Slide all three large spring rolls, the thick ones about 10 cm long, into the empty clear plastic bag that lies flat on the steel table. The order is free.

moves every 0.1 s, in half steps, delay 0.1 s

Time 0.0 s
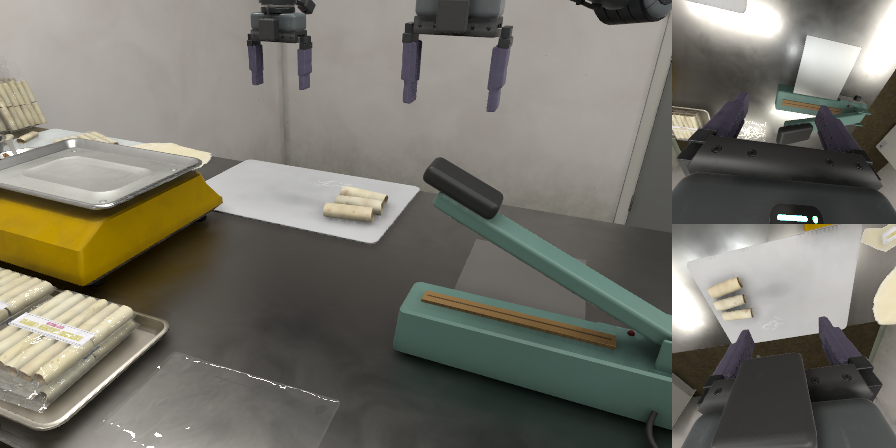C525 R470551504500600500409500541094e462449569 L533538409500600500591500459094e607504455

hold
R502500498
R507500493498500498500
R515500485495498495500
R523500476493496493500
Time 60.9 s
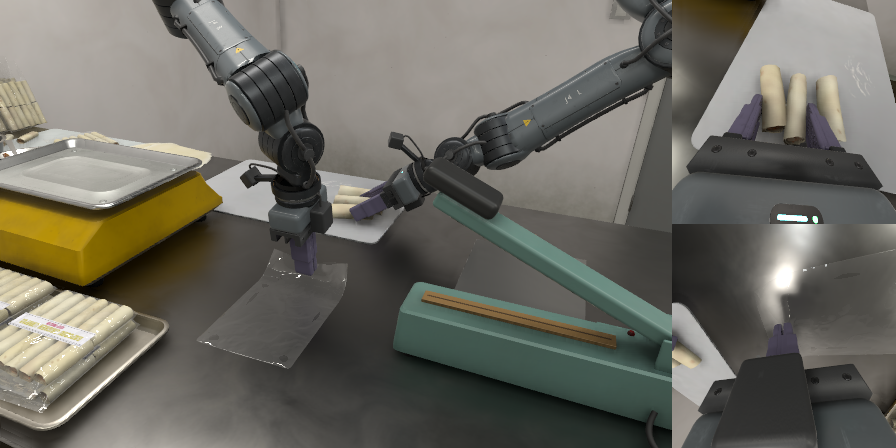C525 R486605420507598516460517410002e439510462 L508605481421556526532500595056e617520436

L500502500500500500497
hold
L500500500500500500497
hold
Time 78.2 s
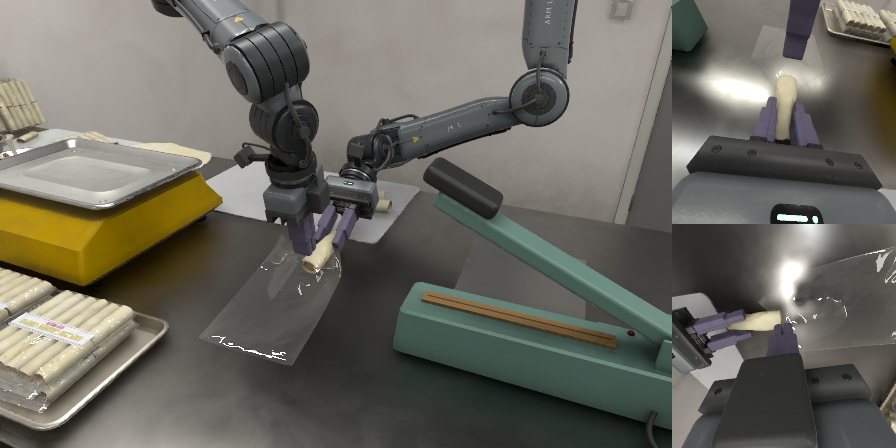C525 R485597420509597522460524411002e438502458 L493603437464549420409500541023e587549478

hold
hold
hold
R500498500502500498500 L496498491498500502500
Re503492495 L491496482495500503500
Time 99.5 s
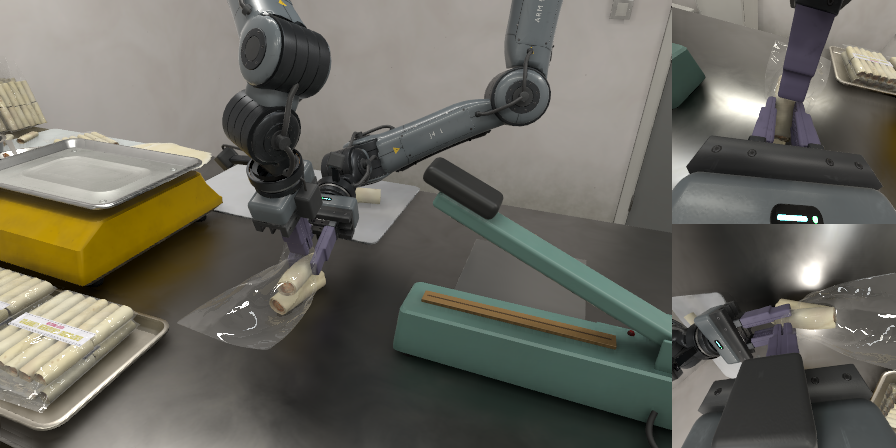C525 R484591410516592537463540416002e458486447 L485597409471537412405500532024e576549474

R495506485491500504500
R498506491
R499502496
hold
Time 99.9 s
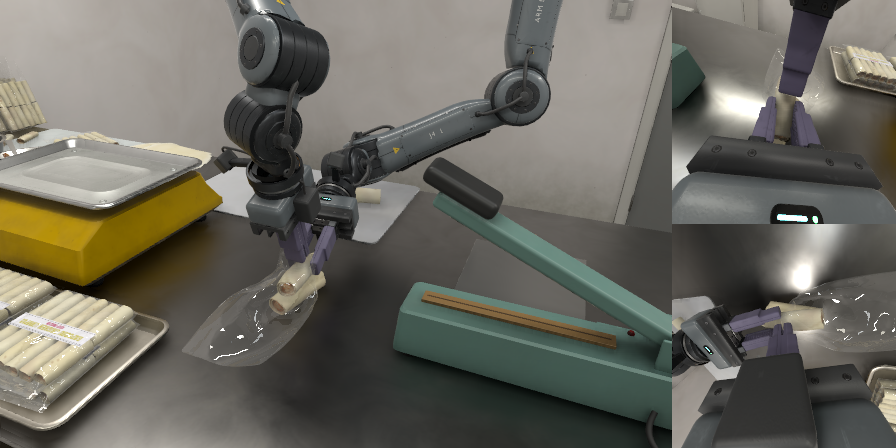C525 R484592407514594532462534414002e457486447 L485597409471537412405500532024e576549474

hold
hold
R502502498 L502500498500504500500
R505504497498500500500 L507500497502508500500
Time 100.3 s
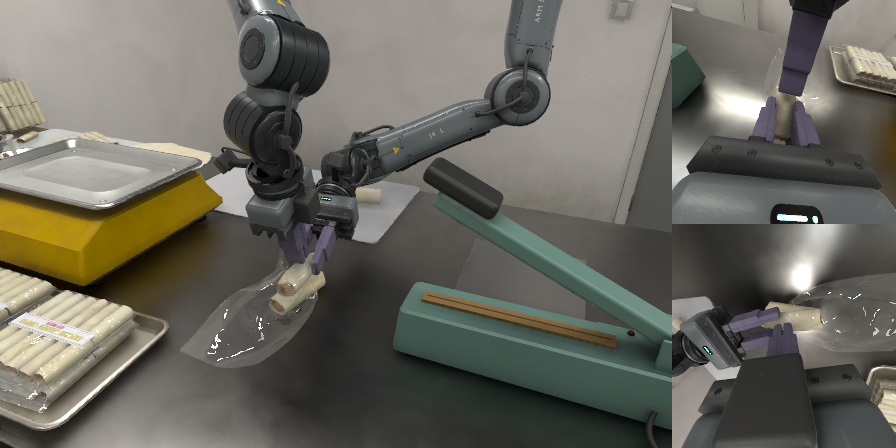C525 R484592407513594531462534414002e458486447 L485597409470537412405500532024e576549474

R509504498 L511502494502510498500
R507504497498500502500 L509502496502510498500
R505504495 L509504498502510500500
R505504495498500502500 L508506500502510500500
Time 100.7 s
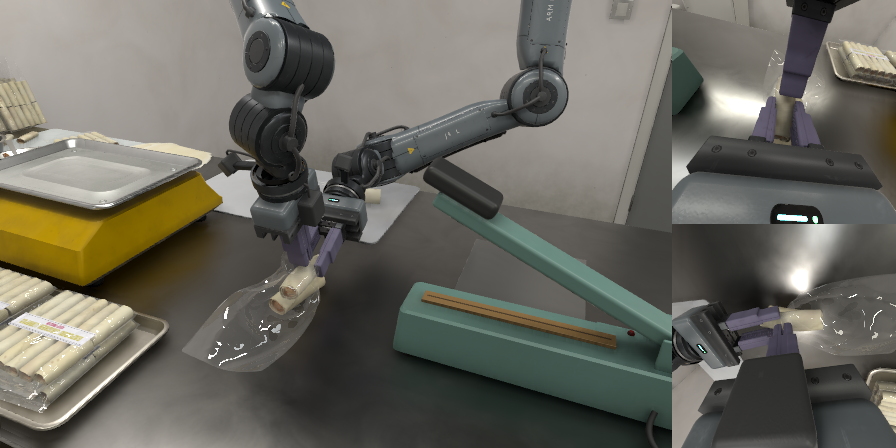C525 R485593406513594530461533414002e459487447 L487598408464539415408500539024e582548471

R507504495496500501500 L509506498502510498500
R505502495 L507506497502510498500
R503502496 L502504498
L500502500500502500500
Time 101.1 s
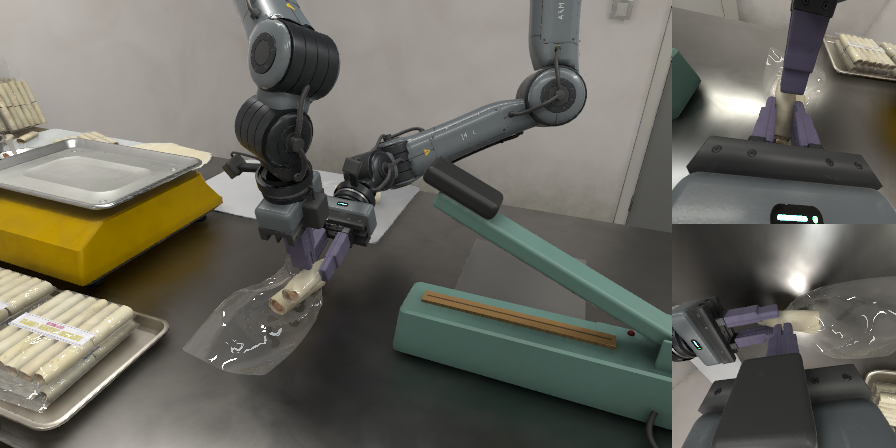C525 R486594405513595529461531413002e460487447 L489599407459541419411500545024e588547468

hold
hold
hold
L500500498500500500515
hold
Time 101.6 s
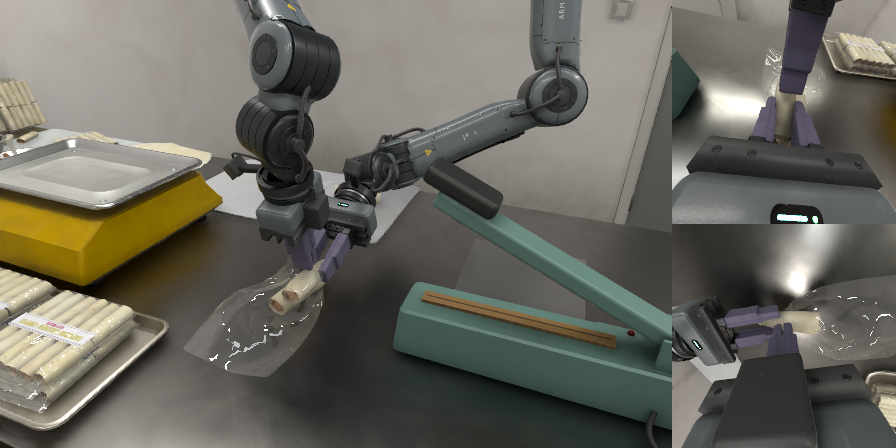C525 R486594405513595529461531413002e460487447 L489599407458541419411500546024e589547468

hold
hold
hold
hold
hold
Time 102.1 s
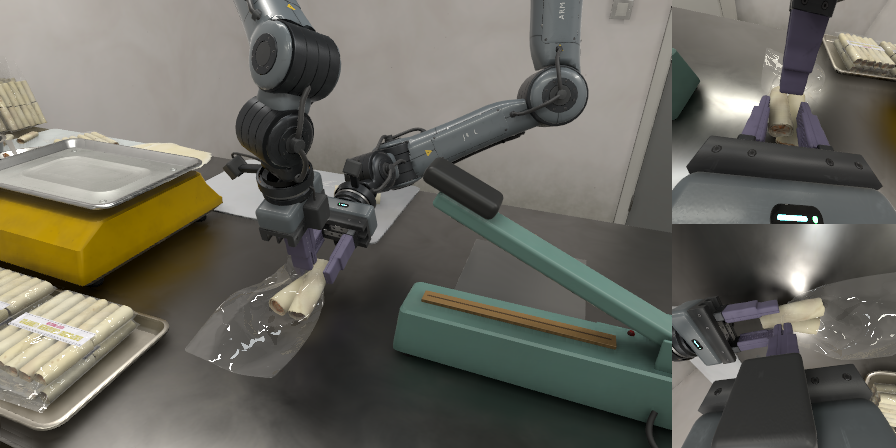C525 R486594405513595529461531413002e460487447 L489599407458541419411500546039e589547468

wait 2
R500502500498500502500 L505498505500500500508
R500506500 L510496510
R500508500498500502500 L511496515
R500508500496500501500 L511498517
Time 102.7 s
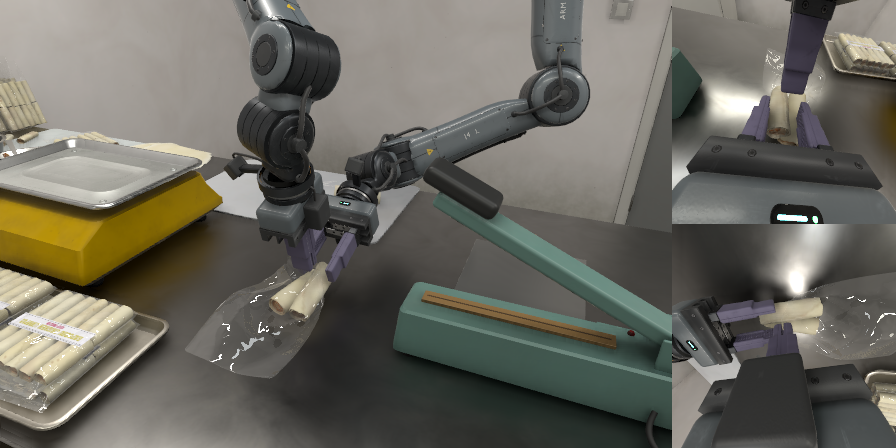C525 R486594405512595528461530413002e459487447 L490599408458541419411500546039e590547468

R500506500496500501500 L510498520500502500500
R500506500 L509496524
R502508498498500502500 L513496525502502498500
R500508500496500501500 L512496529
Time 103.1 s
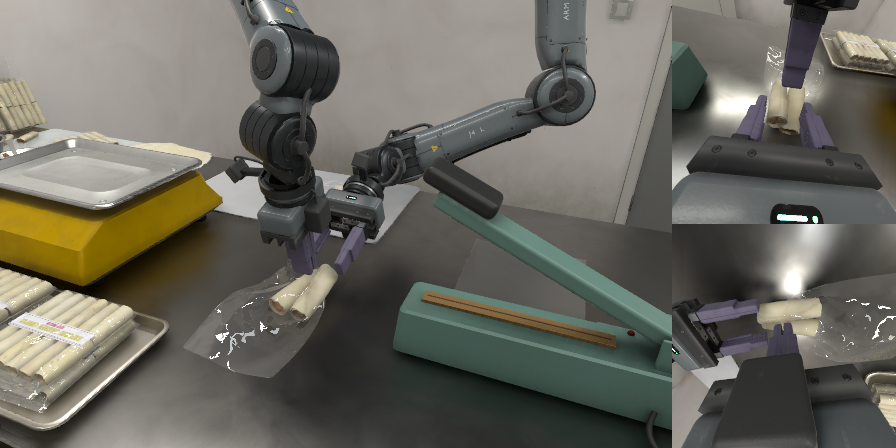C525 R486596405511596526461528412002e458488447 L492598413458541419411500546047e593548470

L512496531502502498500
L512496531
L512494529502502500500
L511496527
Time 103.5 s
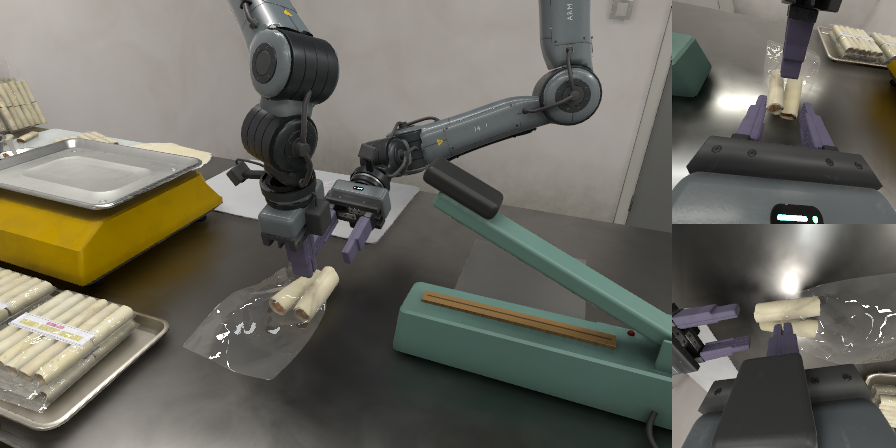C525 R486597405511597524461526412002e457488448 L495597420457543421412500548047e597548472

L507498518500502498500
hold
L500500498500500500500
hold
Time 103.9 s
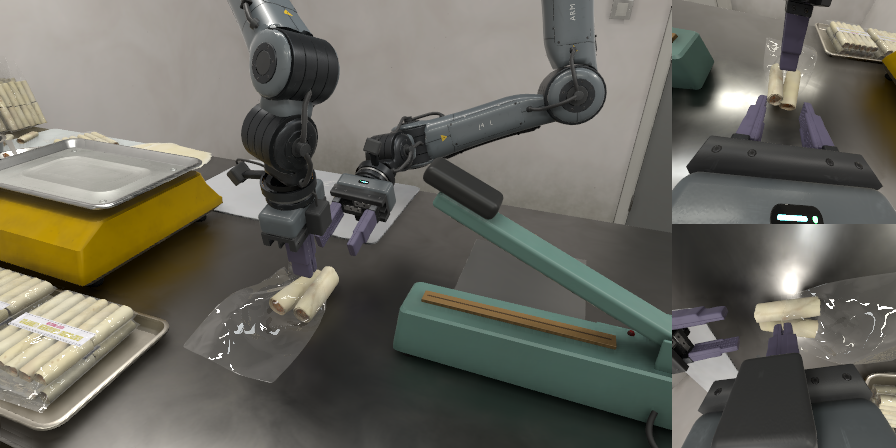C525 R486597405511597524461526412002e457488448 L497597424456544422413500549047e599547473

R500500498 L503500505500502500500
R502502492498500502500 L512494533502514498500
R505504487 L520486561505528495500
R509504486498500502500 L528484573505534495500e576468479
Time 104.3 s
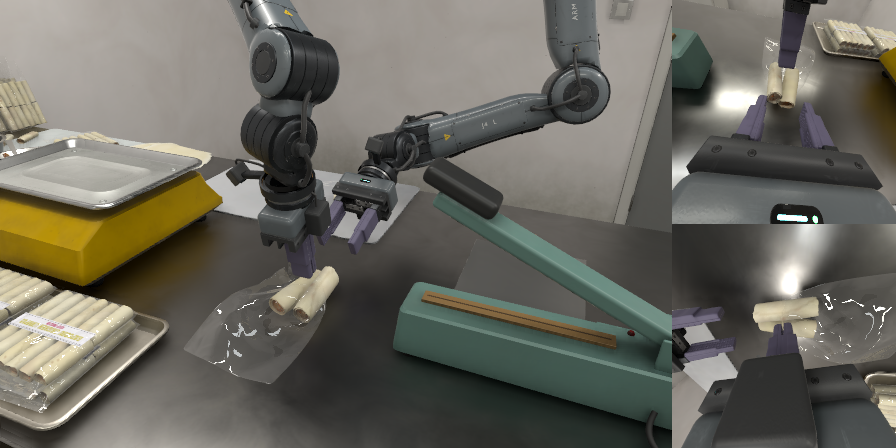C525 R486597404510597523460525412002e458488447 L497596427453545424415500553047e603547473

R506504483495500503500 L528486573505534495500
R504504482 L522486572505534495500
R503506486496500501500 L522488574505536497500
R504506489496500501500 L522492574505536497500
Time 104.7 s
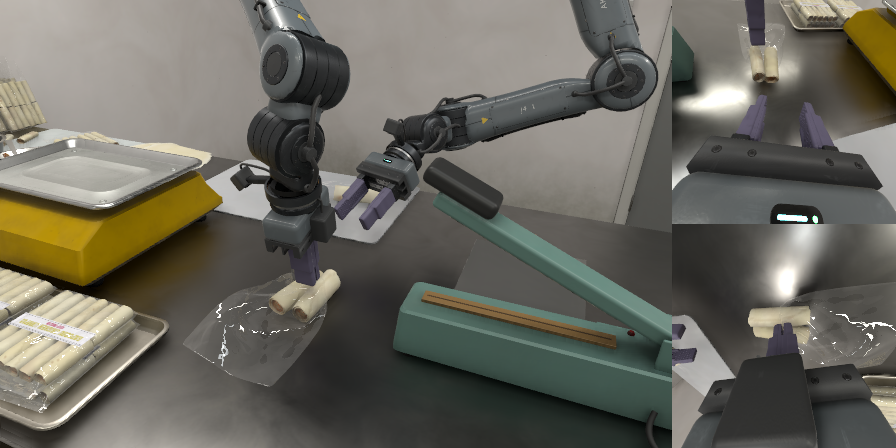C525 R487598401509597521460523411002e464490448 L504593443437550441432501573047e619539469

R502508488496500501500 L517496575505534497500
R502508490 L512500574502536498500
R501510494498500502500 L510504573500536498500
R501510496 L510506573500536498500
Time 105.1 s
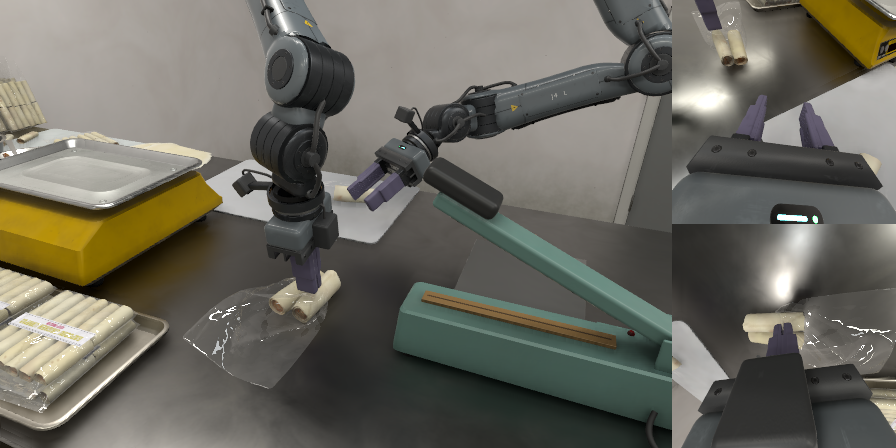C525 R488600399508598519460521411002e467492448 L508592460425553461454500589047e629532465

R498512498498500502500 L509506575502536500500
R498514498 L510508573502536500500
R500514498498500502500 L510508573500536500500
R502512498 L509510575500536500500e502490482
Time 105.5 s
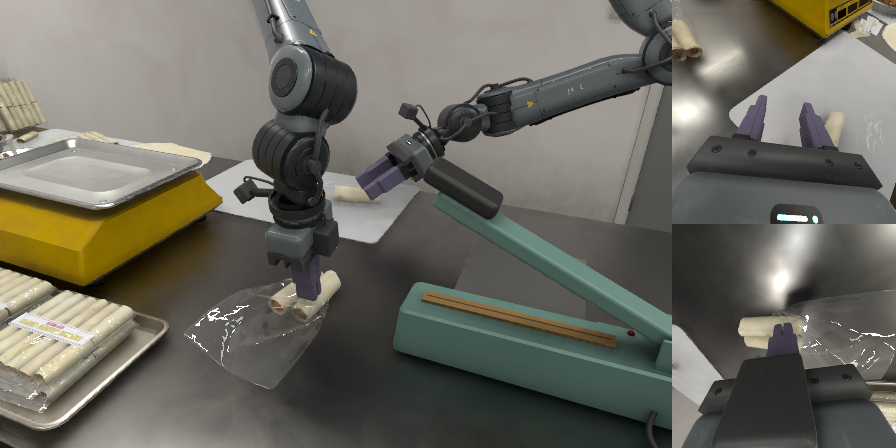C525 R488602398507598518460519410002e469494449 L510593476417554483480500598047e634528463

R500512500498500502500 L509508575500534500500e498492479
L512508574500534498500e497494483
R500506502 L510508569500534498500
L508506542500522500500
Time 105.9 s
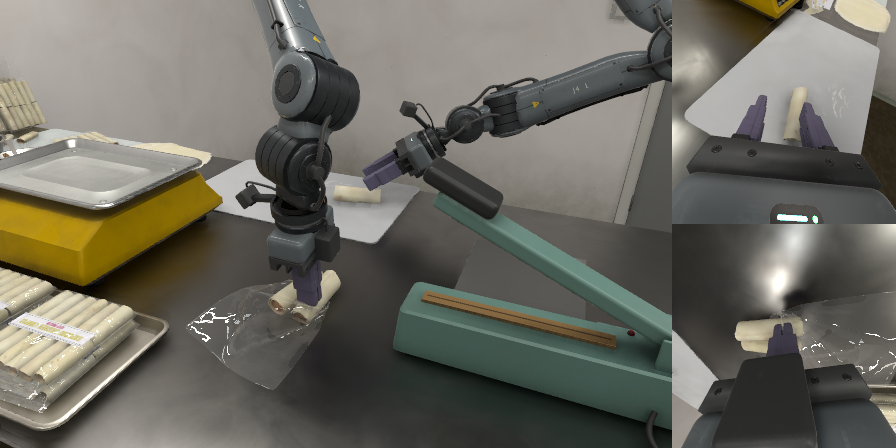C525 R488604397506599516460517410002e470495449 L513595493416554505507500600047e633526459

hold
hold
hold
L494514501500496500495
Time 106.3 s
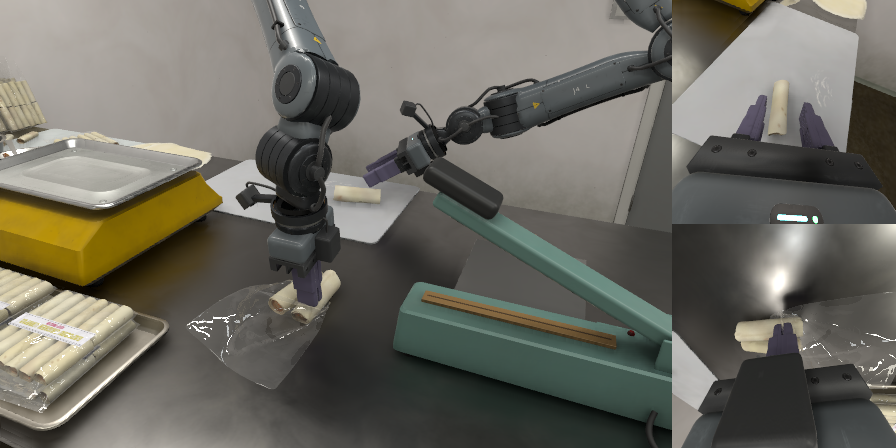C525 R488604397506599516460517410002e470495449 L514596499417554513516501599047e633526458

L492530500500494500500
L489532502502496500500
L492530498
L494526499500498498500
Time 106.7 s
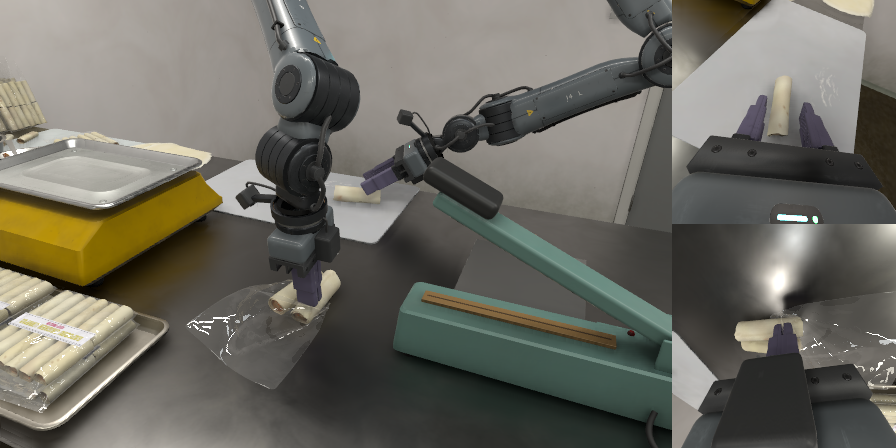C525 R488604397506599516460517410002e470495450 L512601499417554511513500599042e630529460

L498522502
L498512502
hold
L500500500
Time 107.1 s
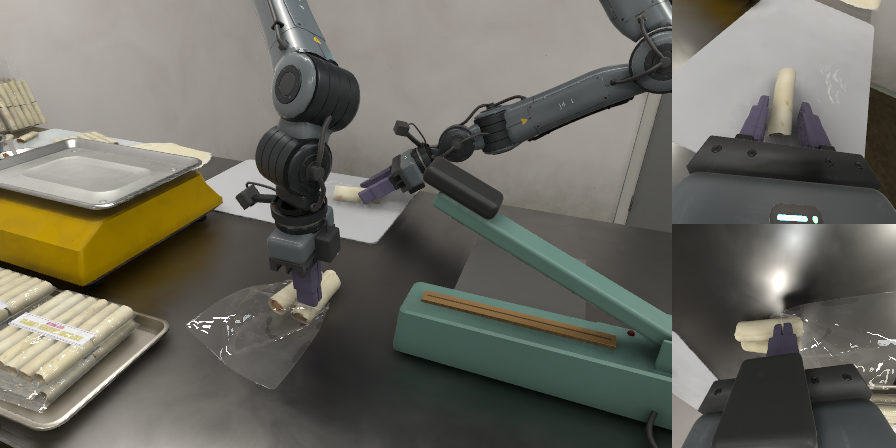C525 R488604397506599516460517410002e470495450 L511605499417555511513500599042e628531461

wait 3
L500500500500500500497
L500500500500500500496
hold
hold
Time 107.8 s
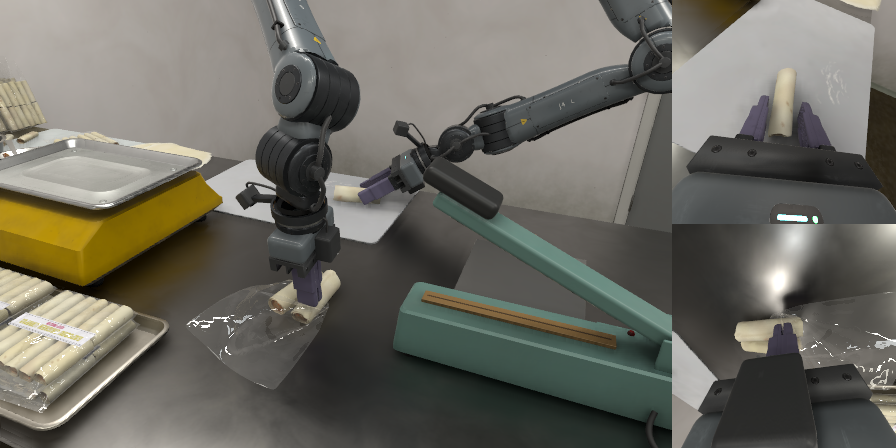C525 R488604397506599516460517410002e470495449 L511605498417555511513500599038e628531461

L500500500500500500497
hold
L502500502500500500497
hold
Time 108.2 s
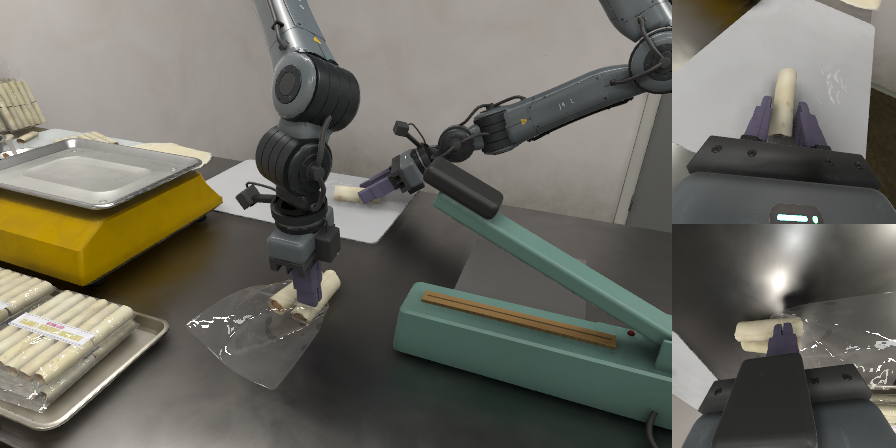C525 R488604397506599516460517410002e470495449 L511605498417555511513500599032e628531461

L500500500500500500497
L500500500
L500500500500500500497
hold
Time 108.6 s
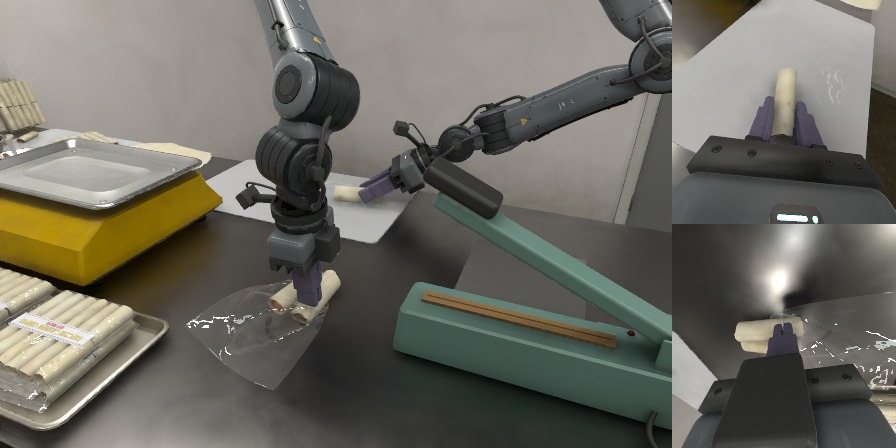C525 R488604397506599516460517410002e470495449 L511605498417555511513500599027e628531461

L500500500500500500497
hold
L500500502500500500497
hold
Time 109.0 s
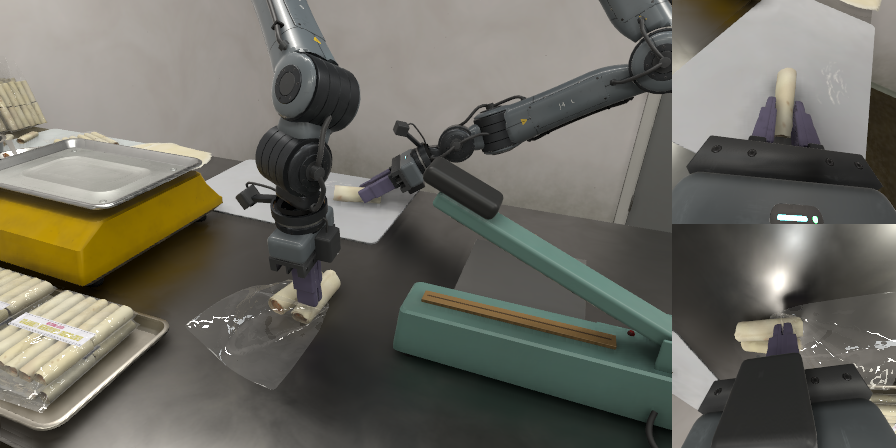C525 R488604397506599516460517410002e470495449 L511605498417555510513500599023e628531461

hold
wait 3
L502484500500500500497
L500468498500500500496
L499466485500494500508
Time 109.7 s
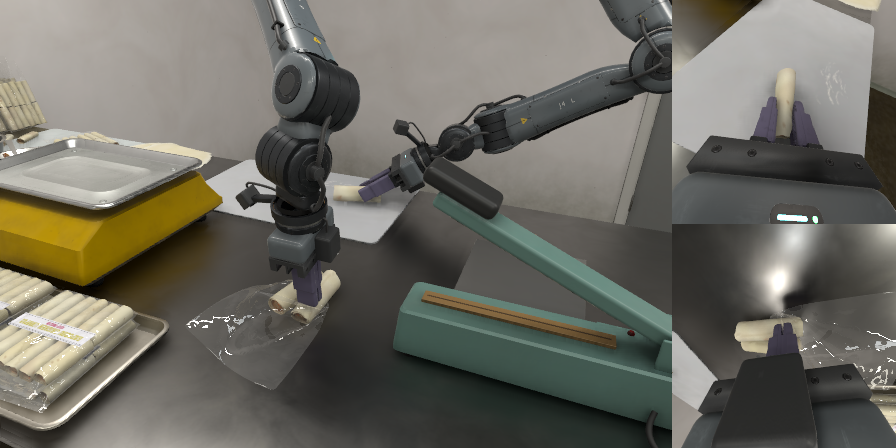C525 R488604397506599516460517410002e470495449 L511604498417555510513500599022e629530461

L497468473500488502500
L496474460500482502497
L494480448499476504500
L493488433499472504500
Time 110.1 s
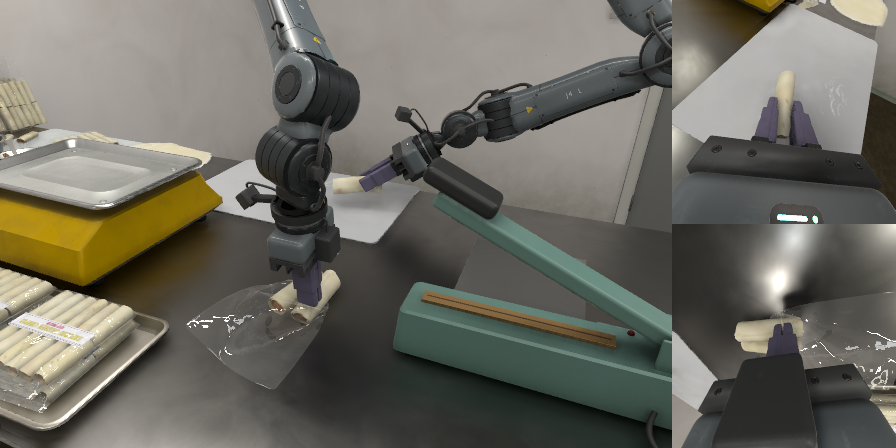C525 R488604397506599516460517410002e470495449 L510597493416554503504500600022e632528461

L493496423499468504500
L494502419499464504500
L494502419500464502500
L494500421500464502500
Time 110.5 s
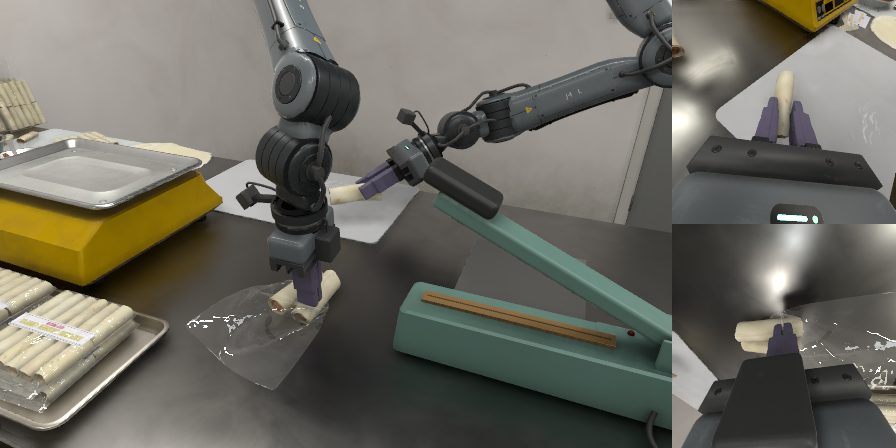C525 R488604397506599516460517410002e470495449 L509596476416552483480501598020e632529463

R500504502 L494500419497464504500e480518508
L496502422497464504500
L493502423499464504500
L492506431499466504500
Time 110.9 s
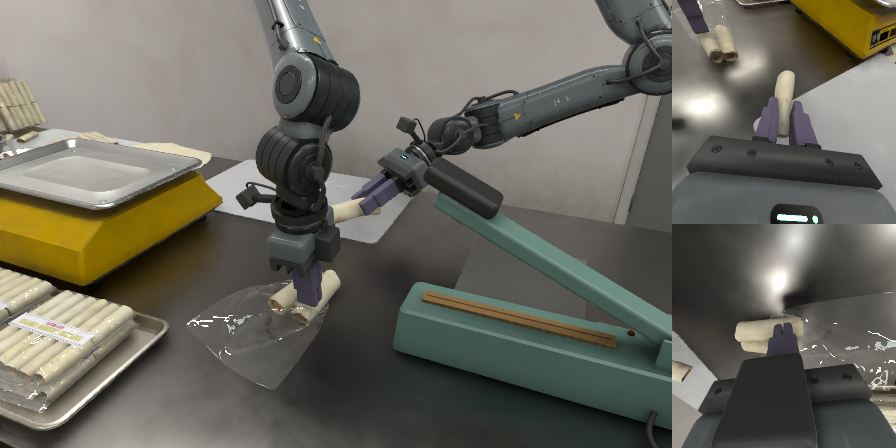C525 R488604397506599516460517410002e470495449 L507596458423550460454501589020e628533466

L491510435497466504500
L485512442495464503500
L482516449495464503500
L478518457497464504500
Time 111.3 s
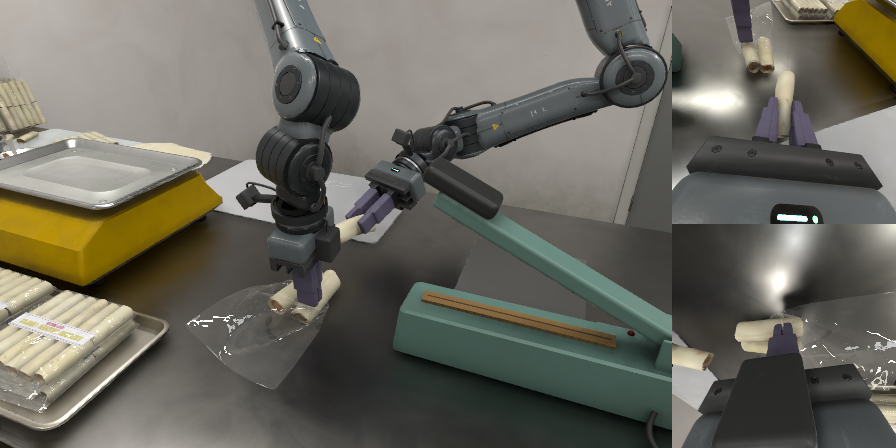C525 R488604397506599516460517410002e470495449 L505598443435547440432500573020e619540471

L479518461495468503500
L488512479498480502500
hold
hold
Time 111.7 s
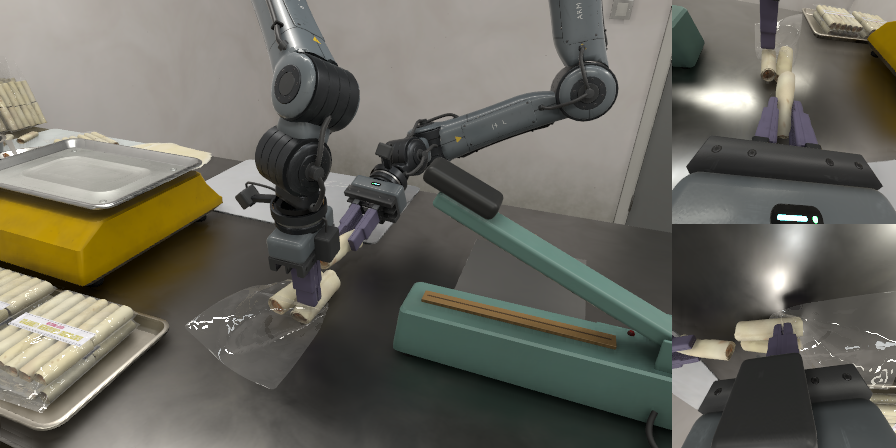C525 R488604397506599516460517410002e470495449 L500601435449544426418500557020e606546477

hold
hold
hold
L495508495
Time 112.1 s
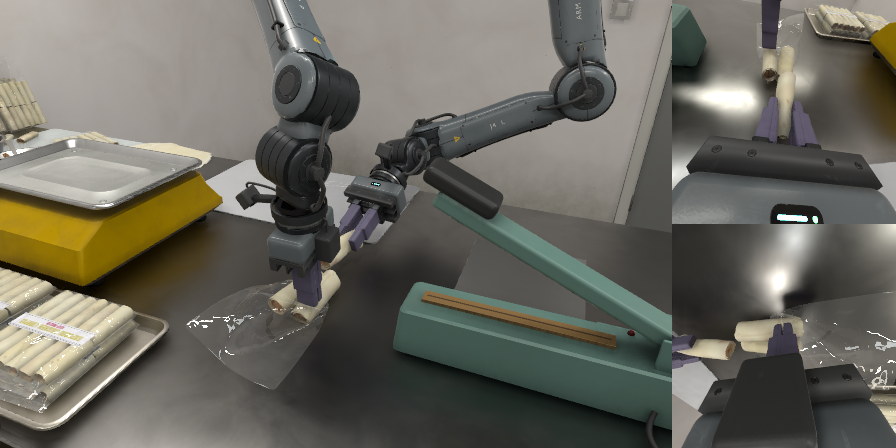C525 R488604397506599516460517410002e470495449 L501601435449544426417500556020e605546478

L491516492
L488514489
L488508487
L489504485
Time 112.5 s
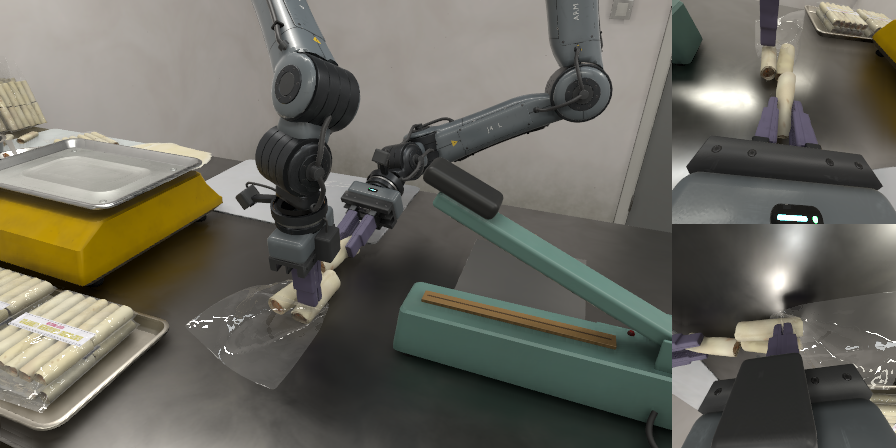C525 R488604397506599516460517410002e470495449 L499604434449544426417500556020e603547477

L489500483
L489500485
L489500485500498500500
L489500485
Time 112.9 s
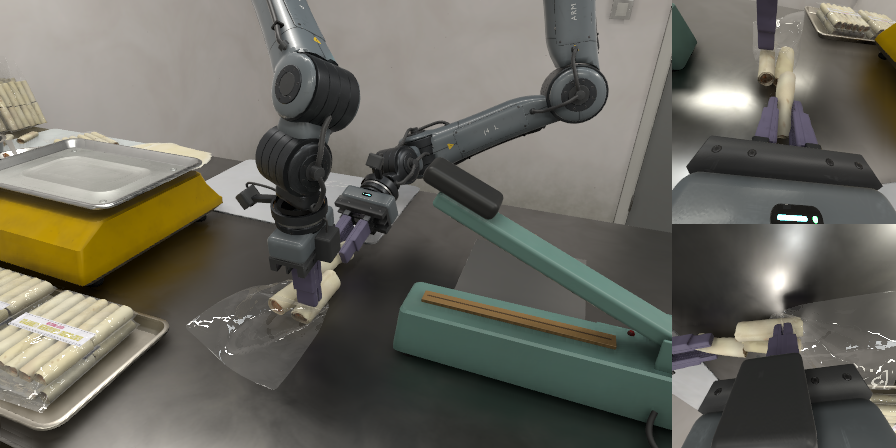C525 R488604397506599516460517410002e470495449 L496604430449544426417500556020e601547476

L489500483
L491500484
L489500485
L489500485
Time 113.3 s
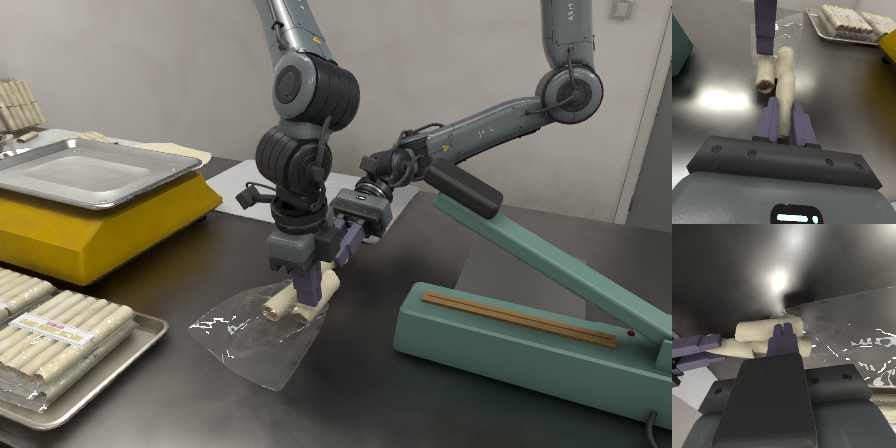C525 R488604397506599516460517410002e470495449 L494604426450544425417500555020e598547475

L489500485
L489500483
L489500485
L494500491500498500500
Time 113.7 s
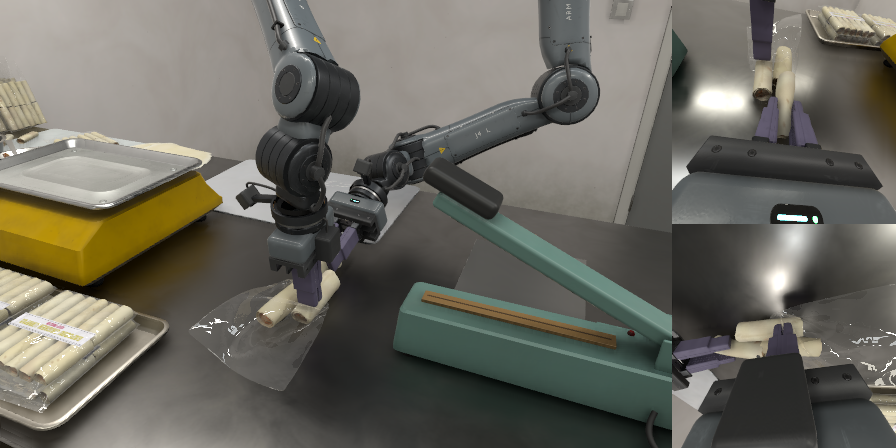C525 R488604397506599516460517410002e470495449 L491605423450544425417500555020e596548473

hold
hold
hold
L497500504500492500500
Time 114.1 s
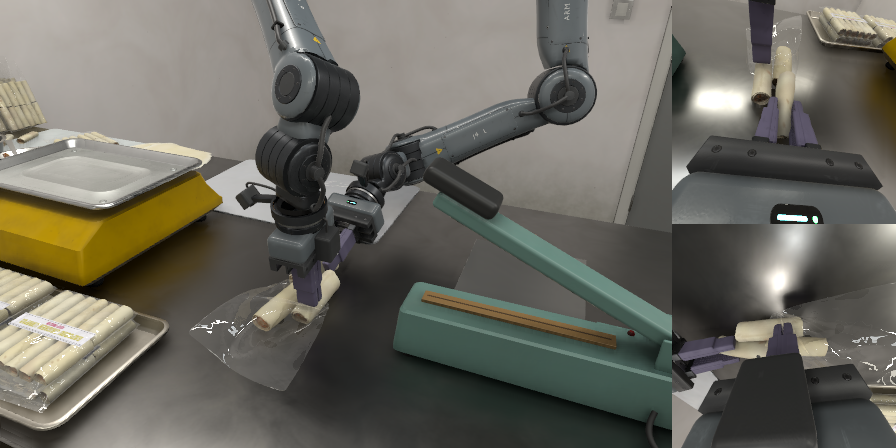C525 R488604397506599516460517410002e470495449 L490605422451544425416500555020e595548473

L495500505500484500500
L493498507500480500500
L495498503498480500500
L496500501498484500500
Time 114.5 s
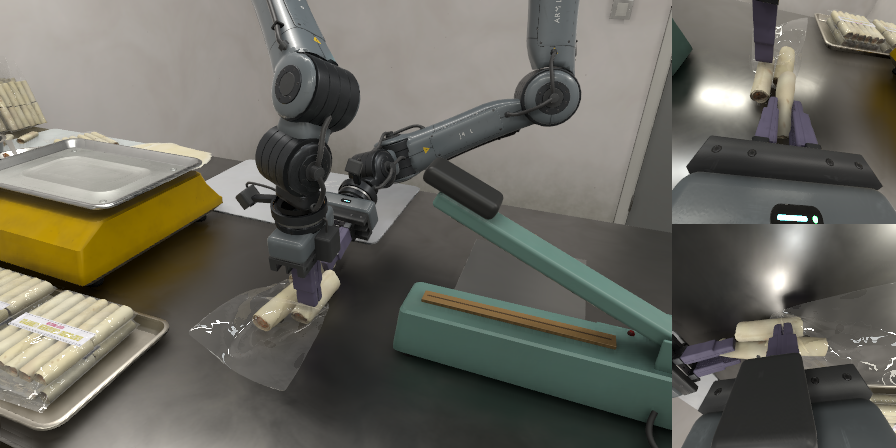C525 R488604397506599516460517410002e470495449 L490604422459544420411500546020e589549477

L496500499500490500500
L497500493500494500500
L496500489
L495500487
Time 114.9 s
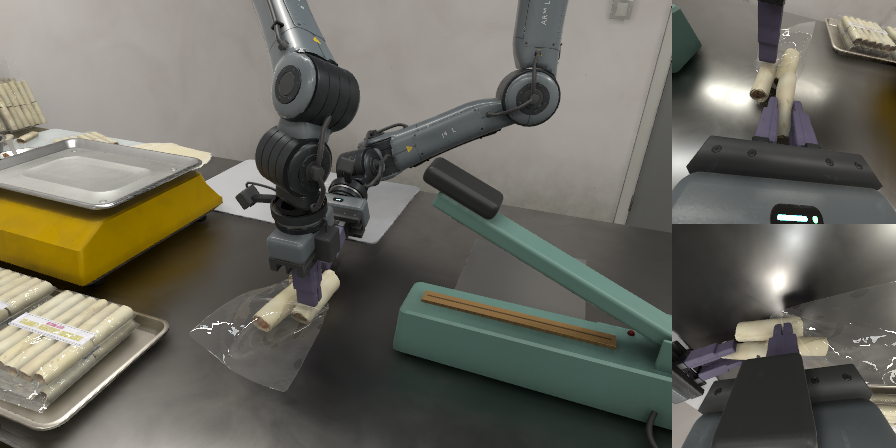C525 R488604397506599516460517410002e470495449 L489605422466544417408500538020e582550480

L495500487
L496500489
L496500491
L497500493
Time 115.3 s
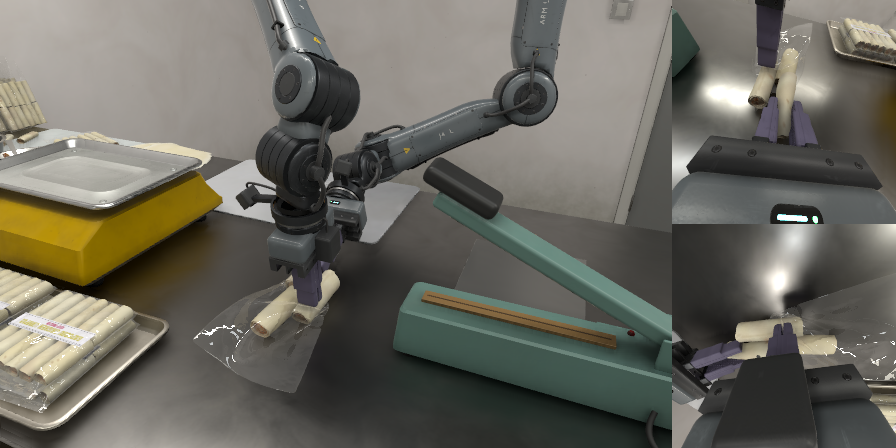C525 R488604397506599516460517410002e470495449 L488604419466543417407500538020e581550479

L498500498
hold
hold
R500502502 L505498513
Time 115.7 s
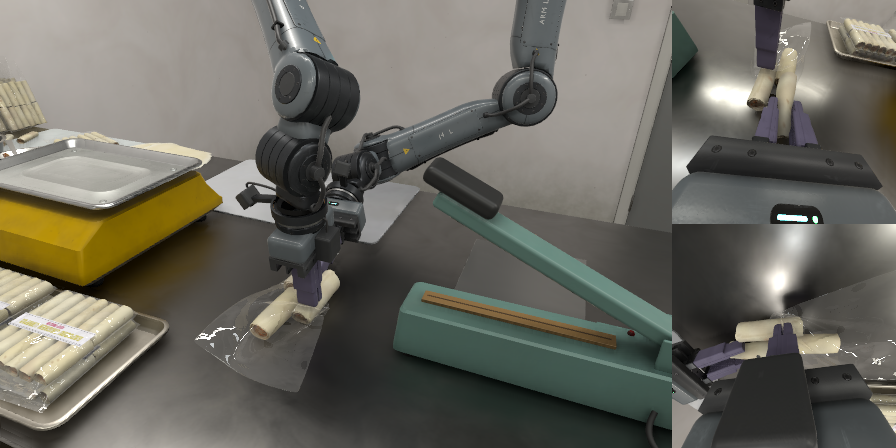C525 R488604397506599516460517410002e470495449 L487605418466544417407500538020e581549479

R500498502 L513496527
R499496504 L515496536
R500496502 L516496534
R498490500 L516496532500502500500
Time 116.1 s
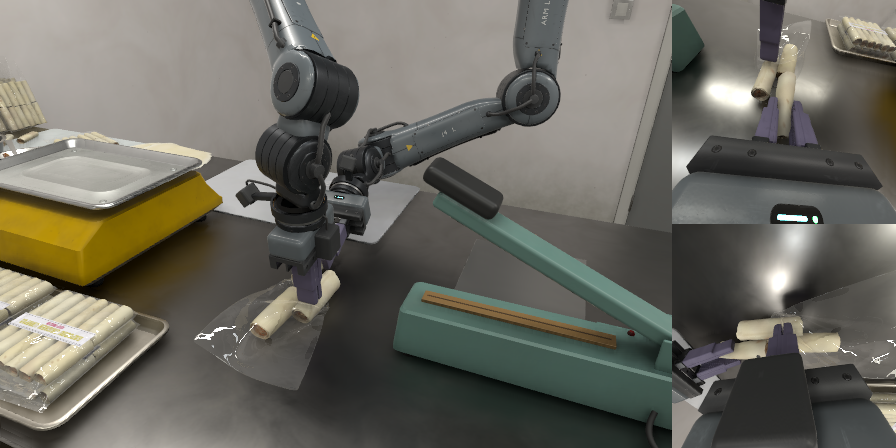C525 R488603398506598516460517410002e469494449 L490604424466544417408500538020e583550481

R498486502 L520498535e521500506
R494484501 L521500537500502500500
R492486500 L521500535500504500500
R489490502 L525500528500506500500
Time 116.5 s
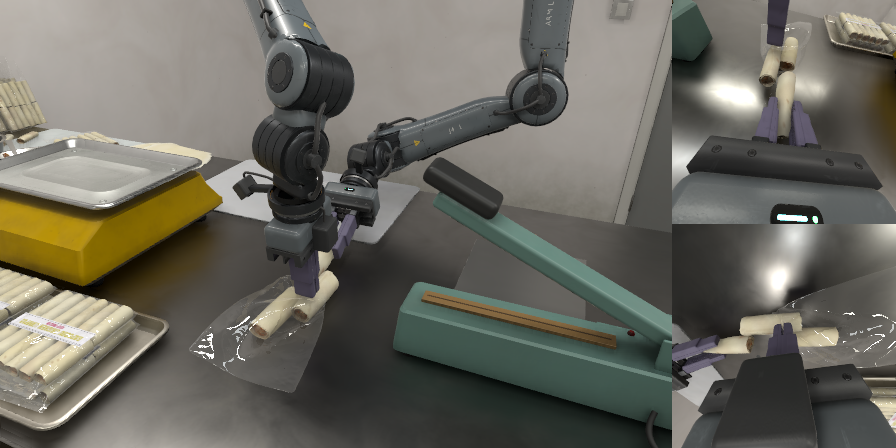C525 R487600398506599516460517410002e465492448 L494603432464544418408500540020e588550483

R485494503 L532502515500506500500
R481498504 L533502500500506500500
R479500504 L533502490498506500500
R483502503 L528502483498506500500
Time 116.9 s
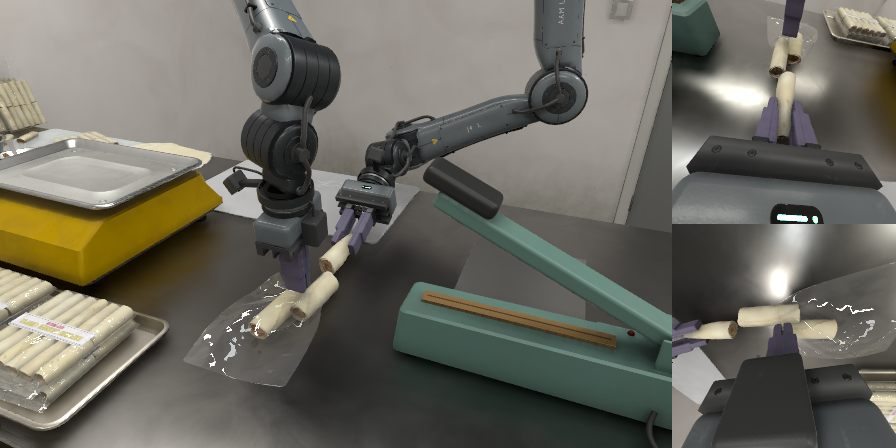C525 R484599399506598516460517410002e460490448 L501604435461544419410500544020e596549483

R485504503 L524504480500506500500
R489508502 L515502487
R494510501 L505500495500502500500
R496512501
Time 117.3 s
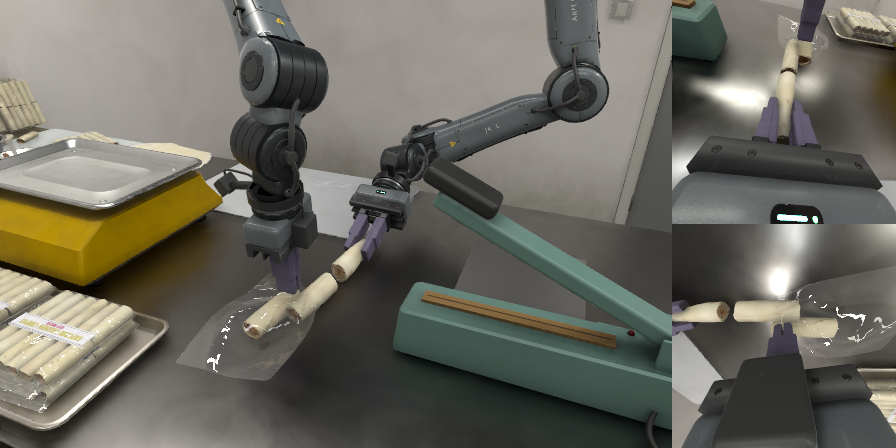C525 R481600399507598516460517410002e458490448 L505604431458544421412500547020e603547479

R498512500
R500512500
R498512500
R498514500
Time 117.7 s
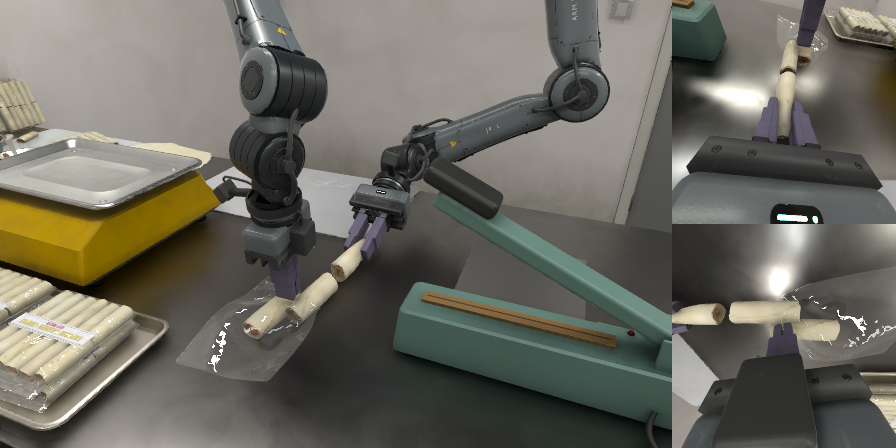C525 R480603399507598516460517410002e459492449 L505604431458544421412500547020e603547479

R498514502
hold
hold
R500506502
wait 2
